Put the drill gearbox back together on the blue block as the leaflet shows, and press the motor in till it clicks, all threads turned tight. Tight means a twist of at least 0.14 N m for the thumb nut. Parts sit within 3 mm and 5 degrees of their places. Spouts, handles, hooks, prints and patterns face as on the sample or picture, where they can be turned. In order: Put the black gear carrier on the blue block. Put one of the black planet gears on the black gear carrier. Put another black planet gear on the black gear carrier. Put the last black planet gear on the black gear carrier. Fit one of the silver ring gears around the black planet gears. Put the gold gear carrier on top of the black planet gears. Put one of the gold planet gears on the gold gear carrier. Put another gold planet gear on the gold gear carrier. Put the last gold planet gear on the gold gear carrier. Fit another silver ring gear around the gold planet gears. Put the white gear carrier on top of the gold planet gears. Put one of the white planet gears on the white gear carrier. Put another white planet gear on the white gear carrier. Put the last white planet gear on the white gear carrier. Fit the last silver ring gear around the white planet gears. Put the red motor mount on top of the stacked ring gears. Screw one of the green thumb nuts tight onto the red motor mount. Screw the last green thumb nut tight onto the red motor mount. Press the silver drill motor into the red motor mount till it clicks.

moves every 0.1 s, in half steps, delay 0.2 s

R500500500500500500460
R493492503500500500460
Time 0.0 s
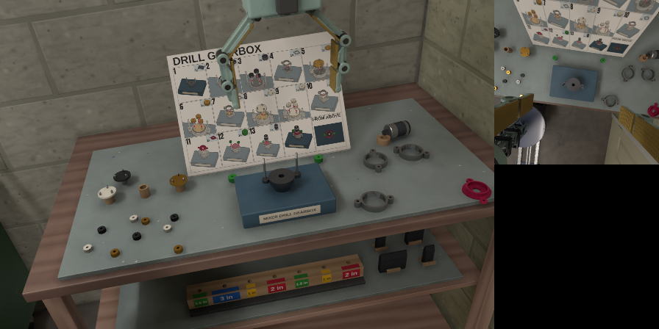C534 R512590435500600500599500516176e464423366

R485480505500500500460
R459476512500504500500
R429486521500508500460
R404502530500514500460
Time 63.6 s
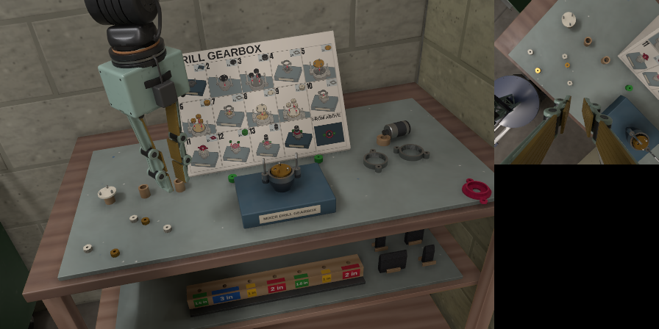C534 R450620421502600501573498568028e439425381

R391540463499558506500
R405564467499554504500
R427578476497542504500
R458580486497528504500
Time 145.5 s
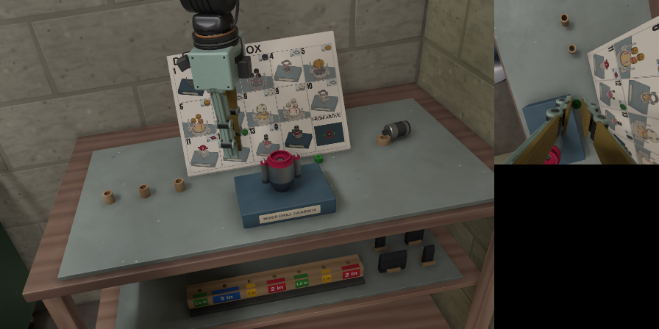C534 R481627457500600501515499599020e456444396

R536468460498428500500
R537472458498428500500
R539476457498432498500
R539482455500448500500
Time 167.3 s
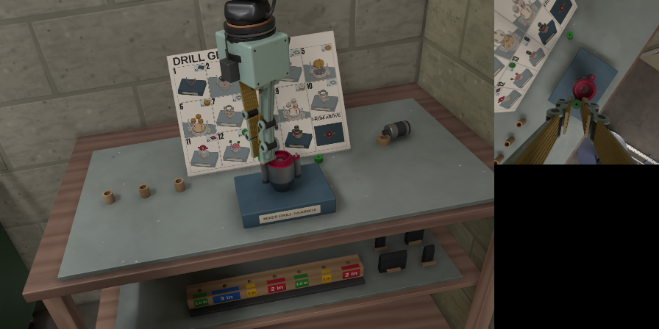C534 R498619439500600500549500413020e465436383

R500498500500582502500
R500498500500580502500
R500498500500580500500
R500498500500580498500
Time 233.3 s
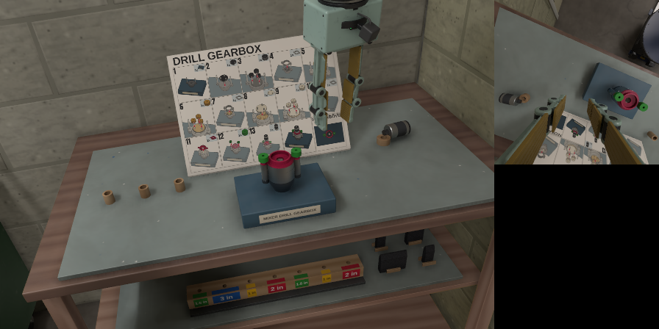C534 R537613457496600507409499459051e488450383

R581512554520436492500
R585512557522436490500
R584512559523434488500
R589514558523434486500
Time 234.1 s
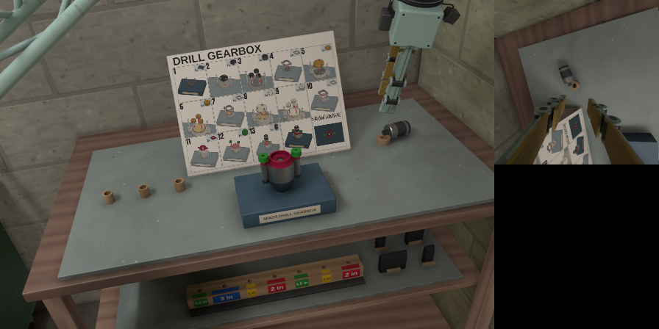C534 R574617482489596525489524404051e510479387

R556568539519466487500
R536574525512482490500
R516558513509494494500
R505536505
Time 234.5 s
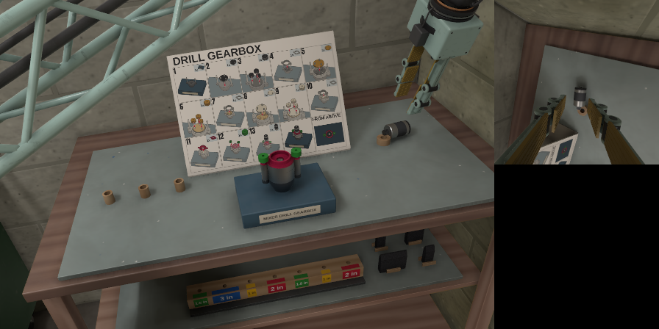C534 R589627492486594532528535411051e521504390

hold
R500504500
hold
hold
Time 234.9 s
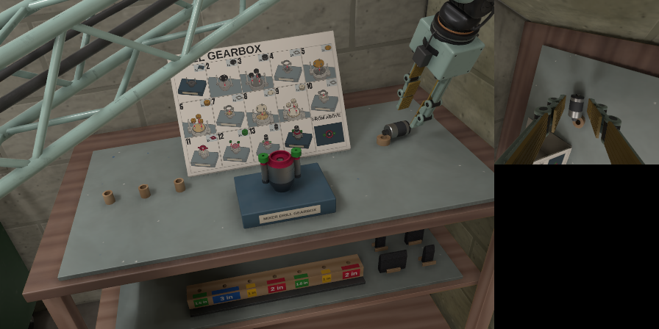C534 R592636494487593535532538413051e523510391

R495512507487500502500
R487524514475500503500
R486546518479500502500
R491552515
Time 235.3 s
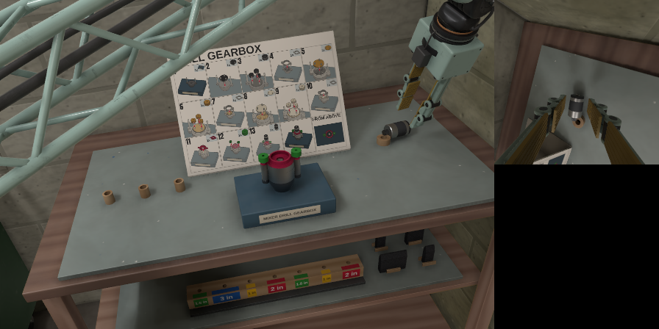C534 R591636494487593533531536412051e523512392

R496542509
R497532507
R497514506
R500506502
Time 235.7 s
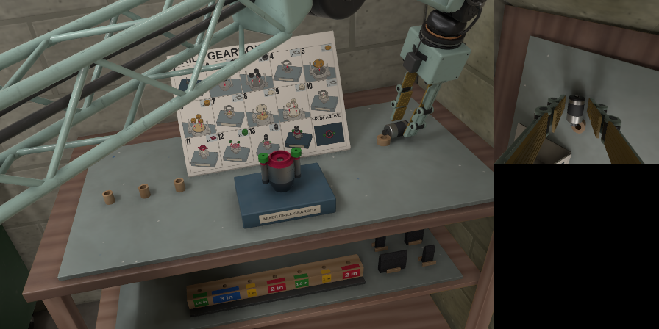C534 R589646497486596524531527409051e521528398

hold
hold
hold
R500500500500500500475
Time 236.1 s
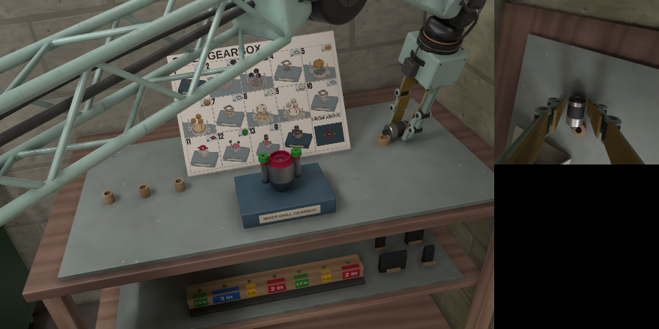C534 R589647498486596524531528409051e521529398

hold
hold
hold
hold
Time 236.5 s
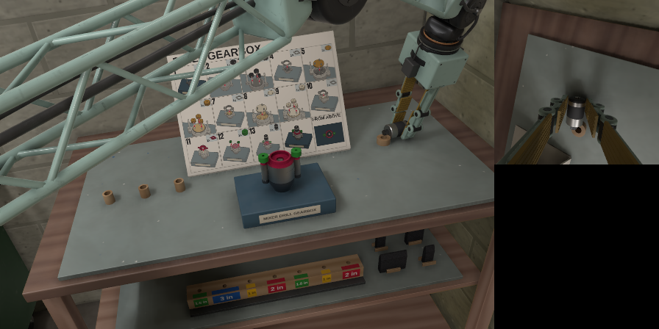C534 R589647498486596524531528409037e521529398

hold
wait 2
R500482500
R498460500500498500500
R494426497501496494500
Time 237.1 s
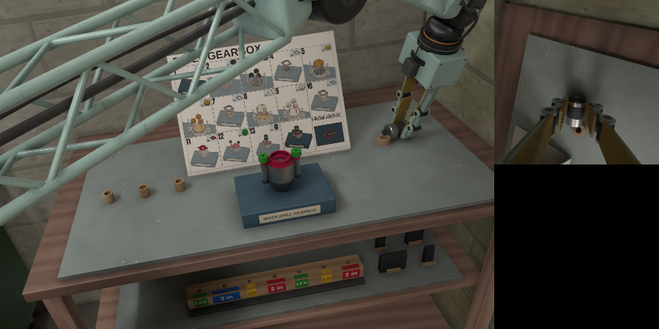C534 R589647498486596524531528409037e521529398

R491408494502492490500
R484416487503484482500
R481444484504478478500
R477458481505478476500
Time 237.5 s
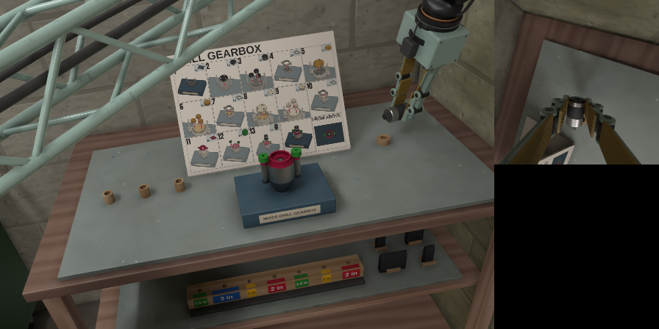C534 R587632497490596527537528411037e519514397

R479454480505478476500
R474460479507476477500
R470472478509474477500
R470478478510474480500
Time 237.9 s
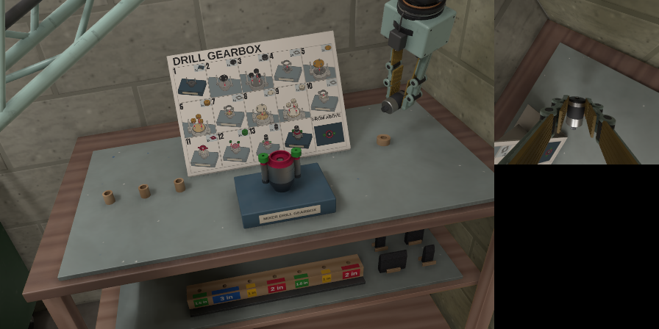C534 R584624494502595531554525419037e510487393

R470478478510474480500
R470480478510476482500
R475486481509480485500
R481492484508482491500
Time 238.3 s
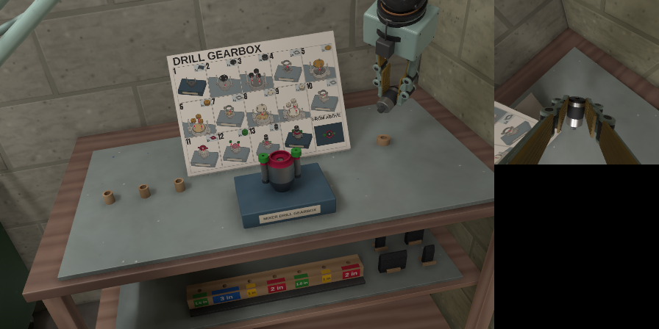C534 R576618489513590542574519435037e503470387

R484496489507484493500
R482494488507484493500
R482494486507486493500
R482494486507486493500
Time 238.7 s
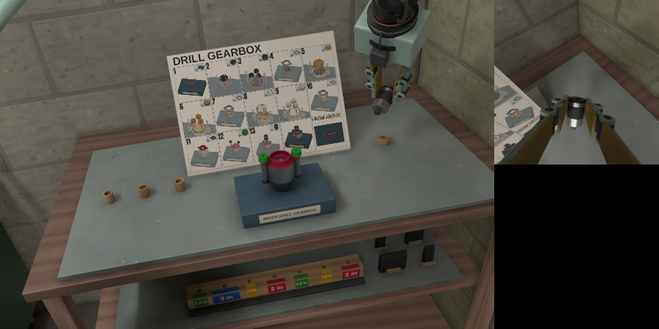C534 R572617485515586550583517446037e501462383

R484494487508486491500
R483496484508484491500
R481496484508484491500
R481496484509482494500
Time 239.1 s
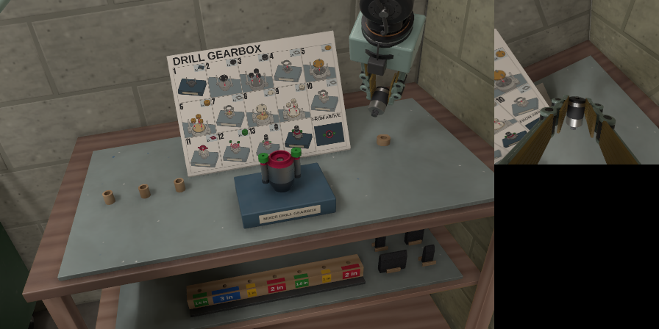C534 R568616483515581556589514456037e501459380

R477494483511480494500
R477494481514478492500
R477492483514478492500
R477494483514480492500
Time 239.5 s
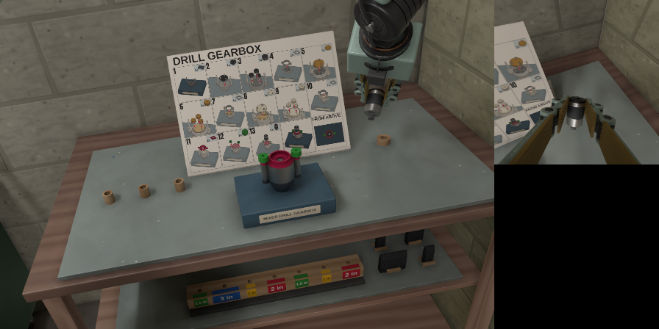C534 R565615480513577563594511467037e502456376

R475494481514478492500
R461490470522464492500
R443486458532448492500
R431482448542436494500
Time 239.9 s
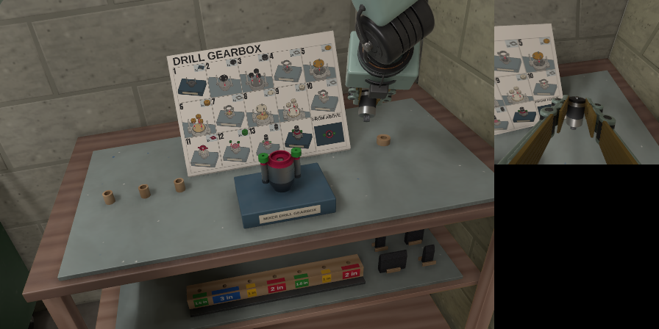C534 R560614476508569572598507482037e505456372

R423484444545428501500
R422484442543424510500
R420484440542424516500
R420484438539424522500
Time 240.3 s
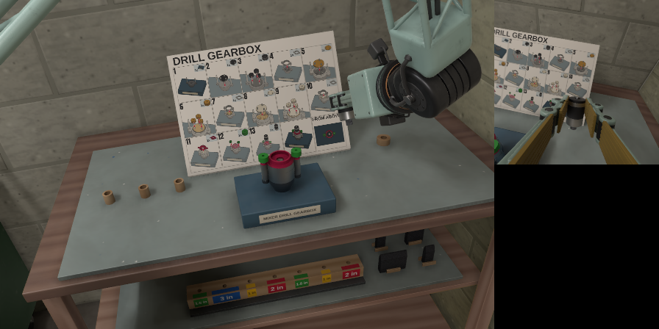C534 R544610465474546585595499530037e519463363

R420486438535424527500
R417490433528428532500
R412494430522434535500
R419504435515452529500
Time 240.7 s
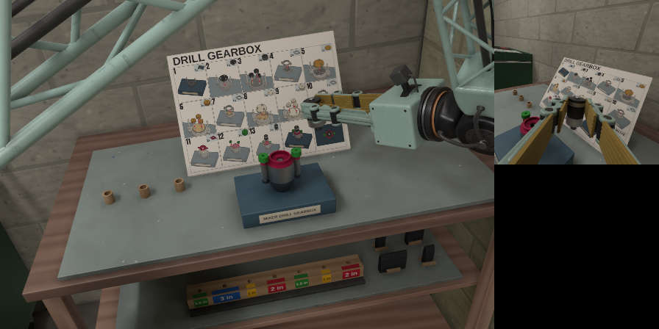C534 R527606452427519565566498575037e534486362

R437520449508472520500
R460528466504486511500
R481530484
R495522495
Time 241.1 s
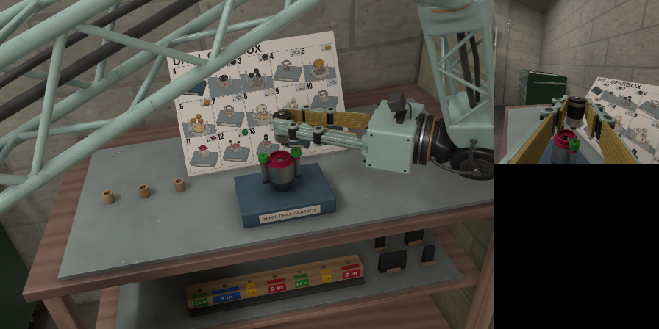C534 R513606440410501544544499590037e538505370

R498510498
R498504500
hold
R500500500
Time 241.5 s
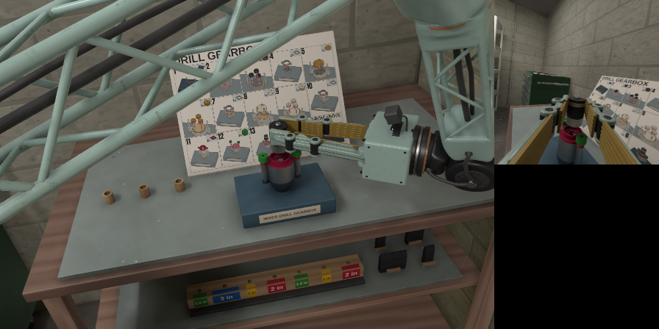C534 R511611438409499541541500591037e538510371

R500502498
R500506498498500500500
R500510500
R500510500
R500512500
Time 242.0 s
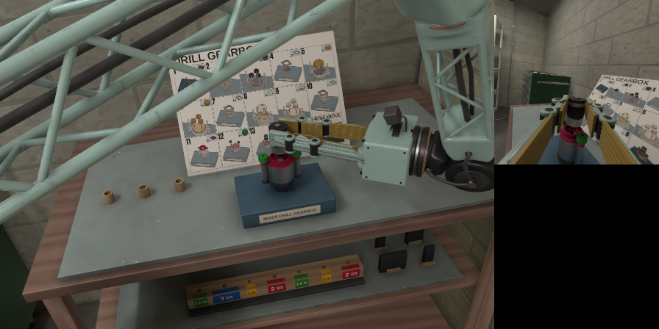C534 R511611438409500541541500591037e538509371

R500510500
R500510500
R500510500
R500510500
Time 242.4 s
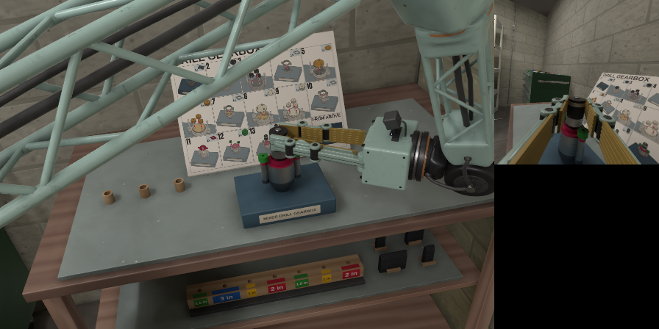C534 R511614438409500541541500591037e539512371

R500510500
R500508500
R500504500
hold
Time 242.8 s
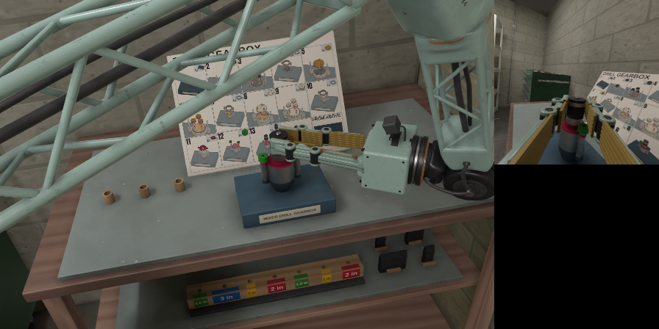C534 R511617438409500541541500591037e539514372

hold
R500506500
R500512500
R500518500
R500522500
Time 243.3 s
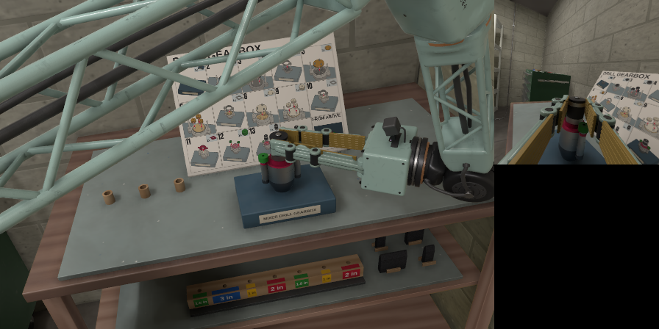C534 R511617438409499541541500591037e539514372

hold
hold
R500512500
R500506500
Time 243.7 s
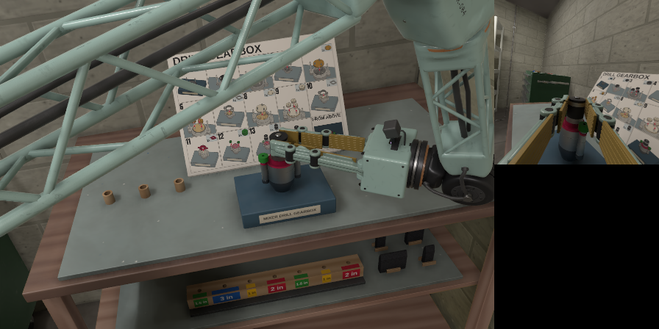C534 R510617438409498541541500591037e540516372

R500502500
R502498500
hold
hold
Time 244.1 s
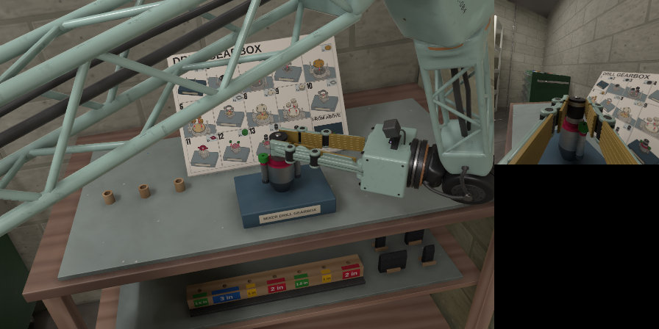C534 R510617438409498541541500591037e540516372

R500500500500500500500
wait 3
R500500500500500500513
hold
hold
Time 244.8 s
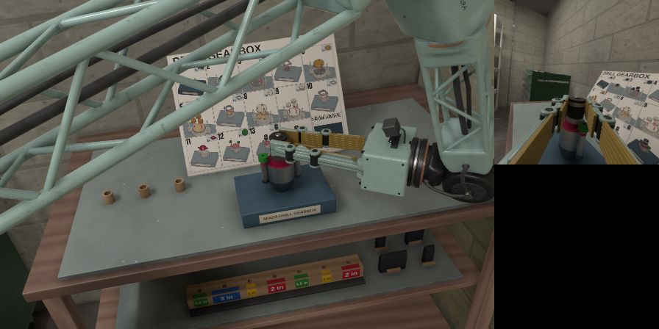C534 R510617438409499541541500591037e539515372

hold
R502494498
R511476496500500498500
R520452490
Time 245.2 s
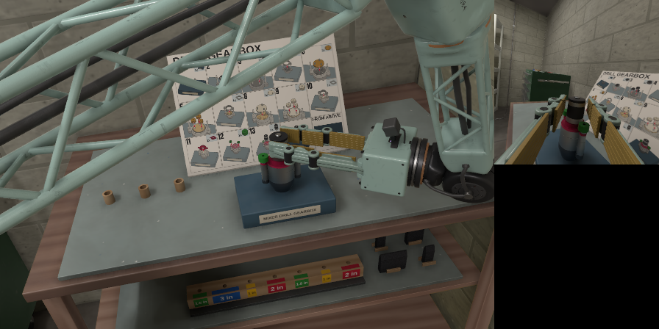C534 R510617438409499541541500591050e539515372

R532422484
R540406483498500500520
R540408483
R531424486
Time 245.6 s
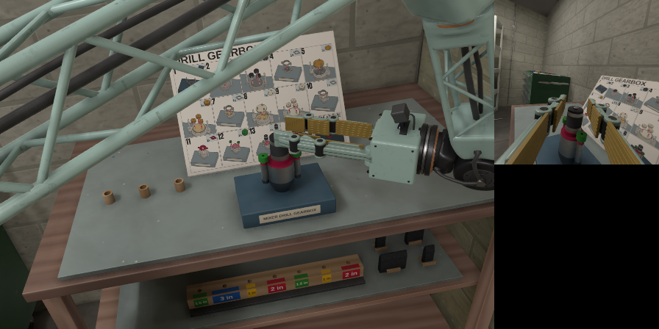C534 R513610437409500541541500591050e539507368

R522448490
R513470496
R504490499
hold
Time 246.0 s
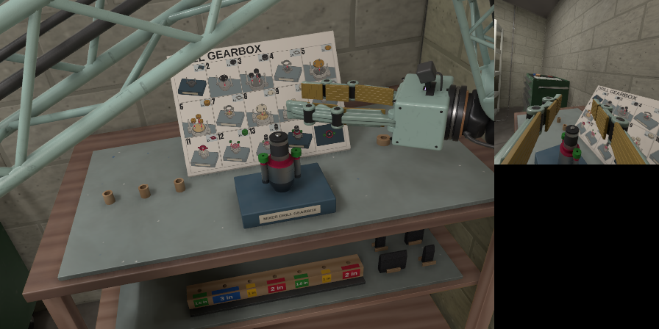C534 R521591433409502541541500591070e538494362

hold
hold
hold
hold
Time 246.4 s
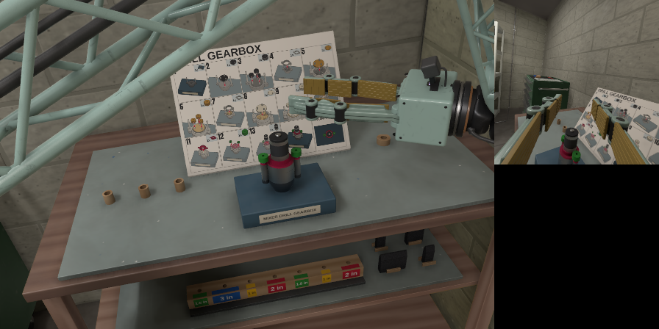C534 R522589433409501541541500591070e538494362

hold
hold
hold
hold
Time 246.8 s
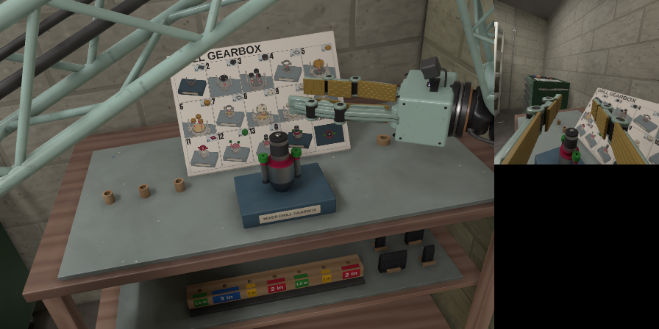C534 R522590433409500541541500591070e538495362

hold
hold
hold
hold
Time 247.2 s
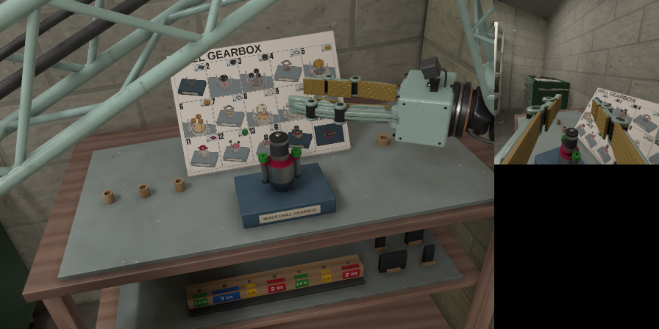C534 R522590433409500541541500591070e538495362

done
